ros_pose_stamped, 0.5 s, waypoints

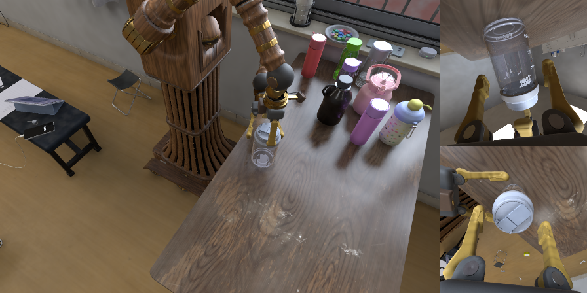R 482 -220 176, 0 0 -100, 52 -85 0, 100. L 462 -184 92, 47 -81 -34, 86 50 0, 100. Camera 641 -799 862, -30 51 -80, 86 51 0
right_pose: {position: {x: 0.4816, y: -0.2198, z: 0.1764}, orientation: {x: 0.962, y: 0.273, z: 0.001, w: 0.001}}
right_gripper: {position: 0.1000}
left_pose: {position: {x: 0.4616, y: -0.1837, z: 0.0920}, orientation: {x: 0.410, y: 0.710, z: -0.284, w: 0.498}}
left_gripper: {position: 0.0998}

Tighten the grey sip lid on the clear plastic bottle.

right_pose: {position: {x: 0.4179, y: -0.2614, z: 0.2385}, orientation: {x: 0.910, y: 0.414, z: 0.002, w: 0.002}}
left_pose: {position: {x: 0.4228, y: -0.1179, z: 0.1198}, orientation: {x: 0.410, y: 0.709, z: -0.285, w: 0.497}}
left_gripper: {position: 0.1000}
